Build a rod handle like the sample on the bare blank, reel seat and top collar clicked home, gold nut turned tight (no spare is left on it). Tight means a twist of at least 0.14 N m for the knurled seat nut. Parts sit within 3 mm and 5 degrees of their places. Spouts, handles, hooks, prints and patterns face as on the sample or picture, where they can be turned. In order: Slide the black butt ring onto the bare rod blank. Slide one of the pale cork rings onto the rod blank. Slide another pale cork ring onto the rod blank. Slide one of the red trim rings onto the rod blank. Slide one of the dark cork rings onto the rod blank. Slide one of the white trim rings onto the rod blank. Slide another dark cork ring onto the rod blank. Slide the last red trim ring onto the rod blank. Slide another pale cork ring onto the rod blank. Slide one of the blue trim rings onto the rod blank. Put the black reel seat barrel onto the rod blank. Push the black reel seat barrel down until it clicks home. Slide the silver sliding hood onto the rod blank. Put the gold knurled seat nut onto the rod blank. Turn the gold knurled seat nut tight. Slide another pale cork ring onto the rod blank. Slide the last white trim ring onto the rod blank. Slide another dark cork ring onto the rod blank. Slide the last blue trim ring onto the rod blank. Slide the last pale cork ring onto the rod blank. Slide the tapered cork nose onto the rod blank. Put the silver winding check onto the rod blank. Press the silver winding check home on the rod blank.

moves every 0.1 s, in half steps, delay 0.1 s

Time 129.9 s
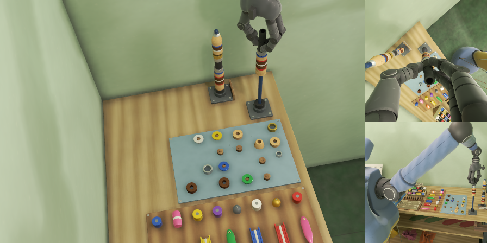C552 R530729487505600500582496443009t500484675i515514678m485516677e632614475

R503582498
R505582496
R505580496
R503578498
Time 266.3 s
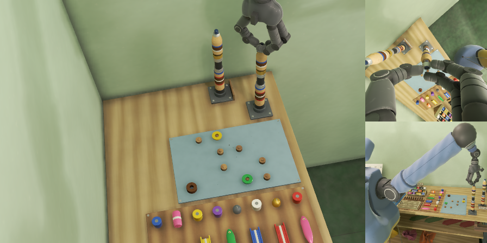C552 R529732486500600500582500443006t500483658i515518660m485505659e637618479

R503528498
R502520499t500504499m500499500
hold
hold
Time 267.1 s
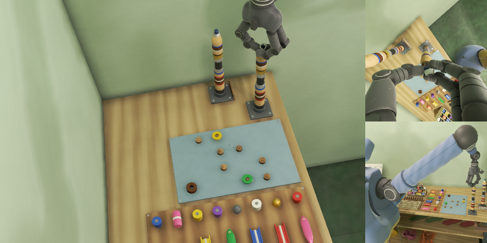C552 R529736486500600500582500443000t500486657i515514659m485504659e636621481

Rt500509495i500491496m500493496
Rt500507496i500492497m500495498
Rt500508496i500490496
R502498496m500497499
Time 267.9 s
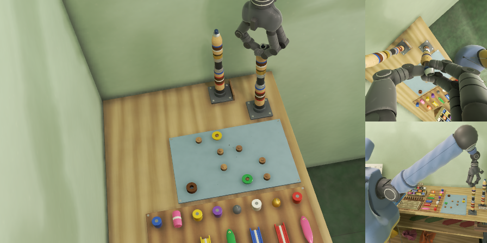C552 R529736486500600500582500443000t500487658i515514660m485499657e636621481

R503518498t500516490i500484492m500492495
R503520498t500518489i500483492m500492494
Rt500519488i500481491m500491494
Rt500519488
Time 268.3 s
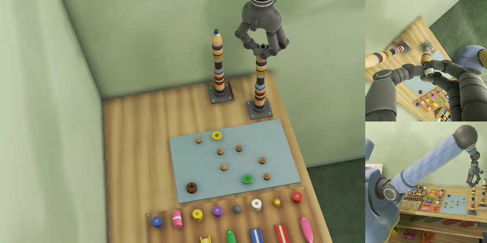C552 R529737486500600501582500443000t500487657i515515659m485498656e636621481

hold
hold
R503520498
R503524498
R505526496
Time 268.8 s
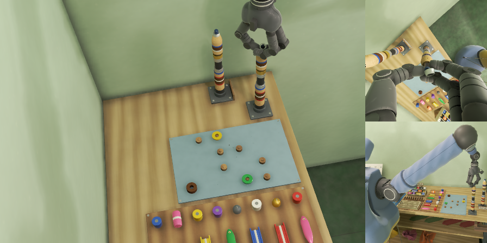C552 R529737486500600501582500443000t500488657i515515658m485497656e635621481

R505528496
hold
hold
R505530496
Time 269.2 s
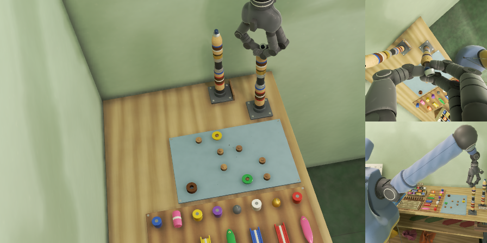C552 R529737486500600501582500443000t500488656i515516658m485497656e635621481

R505534496
R505536496
R505538496
hold
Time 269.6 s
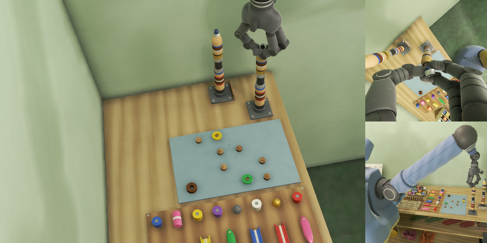C552 R529737486500600501582501443000t500488656i515516657m485497655e635621481

hold
R505540496
hold
R505542496
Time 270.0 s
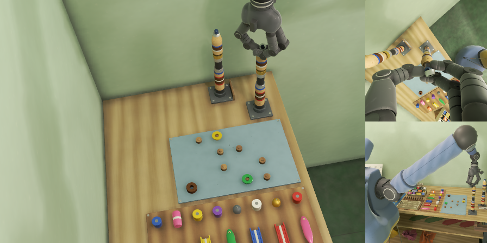C552 R529737486500600501582501443000t500488655i515516657m485497655e635621481

R505544496
hold
hold
R505538496t500517492i500480495m500493496
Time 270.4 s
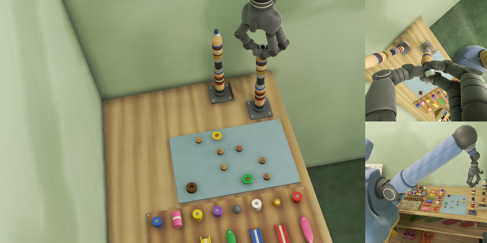C552 R529737486500600501582501443000t500488655i515516656m485496655e635622481

R505532496t500516493i500481496m500494497
R505526496t500515493i500482496m500495497
R505522496t500514494i500483496m500496497
hold
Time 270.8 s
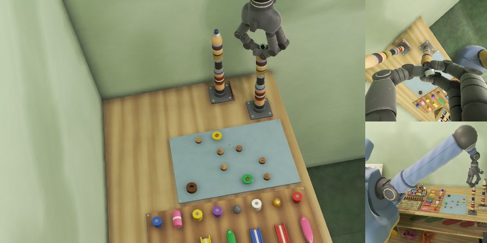C552 R529737486500600501582500443000t500488655i515516657m485497655e635621481

Rt500513494i500484496m500496498
hold
Rm500496498
hold
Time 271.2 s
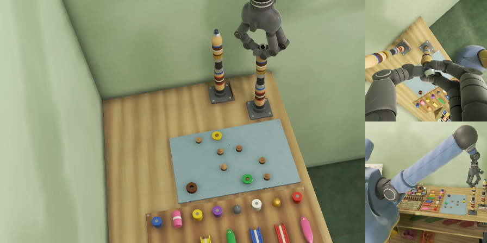C552 R529737486500600501582500443000t500488656i515516657m485497656e635621481

R505520496t500511496i500486498m500498499
R505516496t500510496i500487498m500499499
R505512496t500509497i500488498m500499500
R505508496t500508497i500489498m500499500
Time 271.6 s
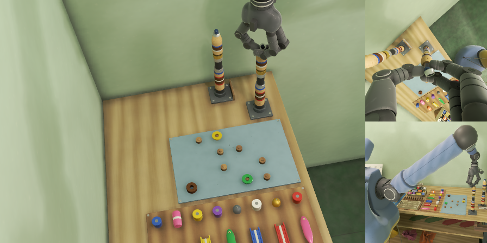C552 R529737486500600501582500443000t500487656i515515658m485498656e635621481

R503506498
Ri500490498m500499500
hold
Rt500507497
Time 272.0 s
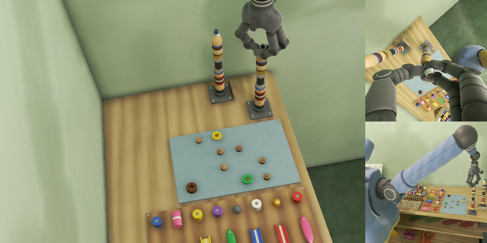C552 R529737486500600500582500443000t500487657i515515659m485499657e636621481

Rm500500499
R503506498t500506497i500492498m500501500
R503504498t500505498i500493499
R503500498t500504498m500502501
R503496498i500494499
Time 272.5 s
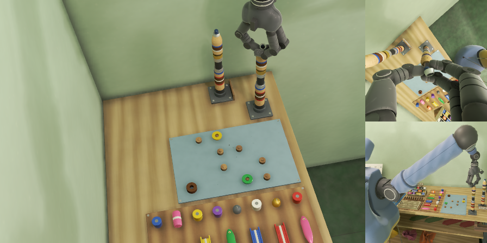C552 R529737486500600500582500443000t500487658i515514659m485499657e636621481

R503496498t500504498
Rt500503499i500496499m500502502
Rt500502499
Rt500501499m500502501
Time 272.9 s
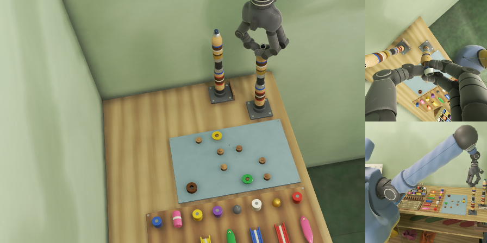C552 R529736485500600500582500443000t500487658i515514660m485501658e636621481

Ri500497499
Rt500502499
R502496499
R502492499
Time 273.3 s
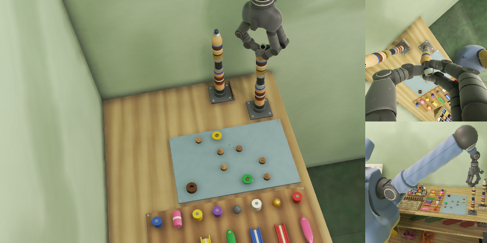C552 R529736485500600500582500443000t500486658i515513660m485503659e636621481

R502488499
R503484498
R502484496
R502484496i500496498
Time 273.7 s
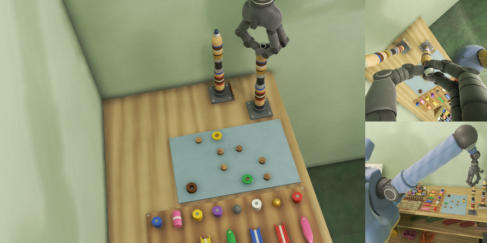C552 R529734486500600500582500443000t500487659i515514661m485503659e637620480

R502484499
R502484499
R502486499
R503486498
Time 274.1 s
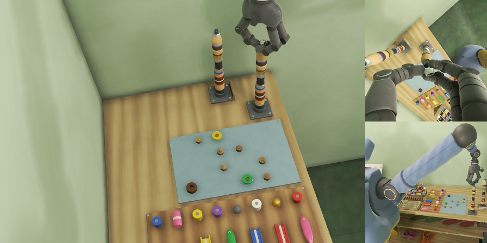C552 R529732486500600500582500443000t500487659i515514661m485503659e637619479

R503486498
R502486499m500502500
R502486499
hold
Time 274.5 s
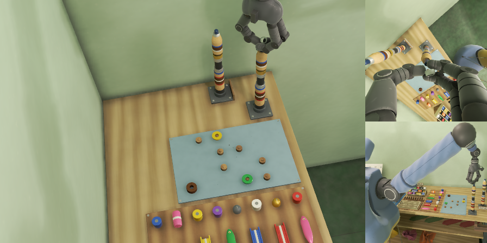C552 R529730486500600500582500443000t500488658i515510659m485503659e637618479

hold
hold
hold
R499494483
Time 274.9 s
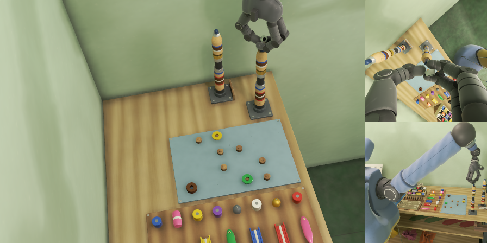C552 R529729486500600500582500443000t500488658i515510659m485505659e637617478

R498492468
R496492460
R495496455
R495502455
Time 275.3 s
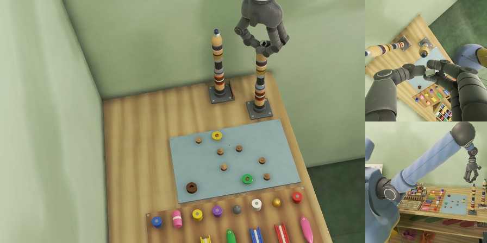C552 R528728479500600500582500443000t500488658i515510659m485505659e637616478

R497510457
R499524457e486510508
R501538456
R503548459
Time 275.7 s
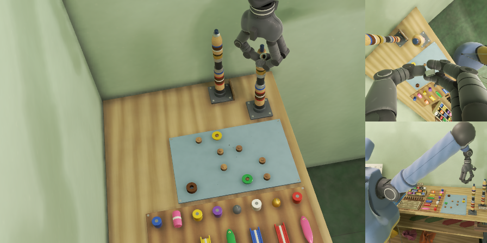C552 R527732470500600501582500443000t500488658i515510659m485505659e634617478

R506554462
R504554463
R504554463
R504554466
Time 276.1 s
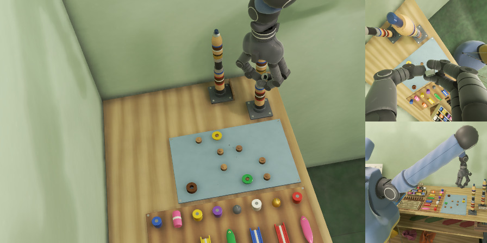C552 R528745462500600500582500443000t500488658i515510659m485505659e631622481

R505556471
R503558475
R506560478
R505560481
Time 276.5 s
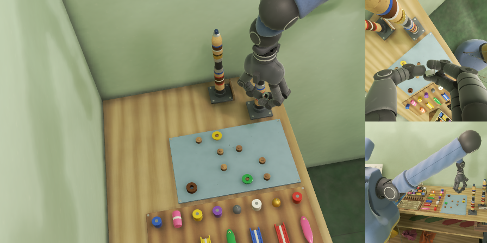C552 R528760456501600500582500443000t500488658i515510659m485505659e625630485

R503560485
R503562488
R504562492
R502562493
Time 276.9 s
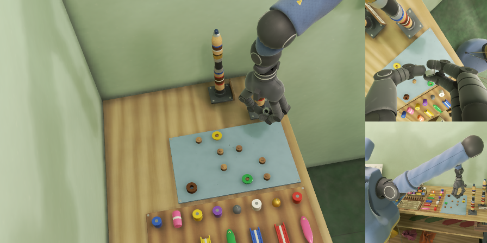C552 R529774454501600500582500443000t500488658i515510659m485505659e619637488

R503564495
R503562498
R502562496t500501500
R502552496502500499500i500499500
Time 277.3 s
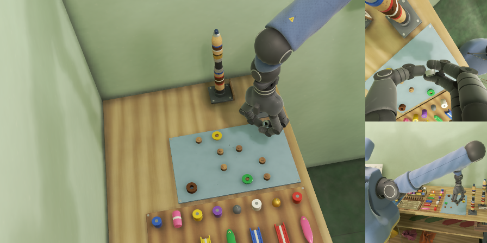C552 R529786453500600500582500443000t500488658i515510659m485505659e615643491

R502542496503500498500
R502526496507500492500m500499500
R500514497509500488500m500501500
R498506497507500487500
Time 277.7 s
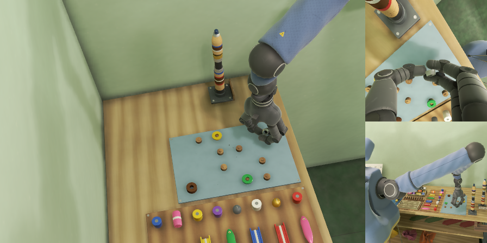C552 R529795453505600503582498443000t500489658i515509659m485505659e606646489

R500506497507500487500
R502508499509500485500
R500508497509500485500
R500508497510500487500m500499500
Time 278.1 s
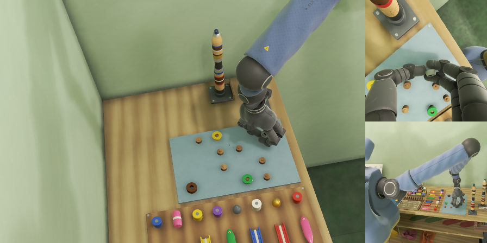C552 R529798453516598509582492443000t500489658i515509659m485506659e592642482

R500508497510498487500
R500508497507498487500
R499506498507500487500
R502506499
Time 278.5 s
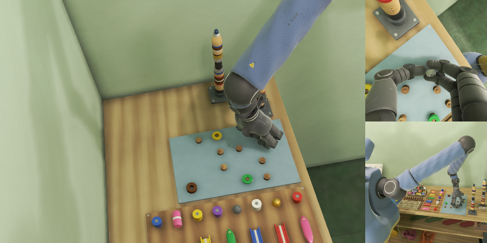C552 R528800453526595516581488443000t500489658i515509659m485505659e579640473

R500506497503500498500
R503508498502500499500
R502506499i500501500
R502502499t500497500i500503500m500504500
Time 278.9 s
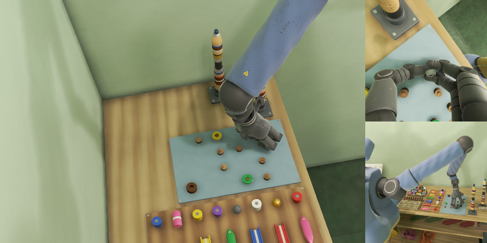C552 R529802453529594518580486442000t500489658i515509659m485505659e573641470

Rt500492501i500508501m500511501
Rt500489501i500511501m500516501
R502498499t500491501i500510501
Ri500506500
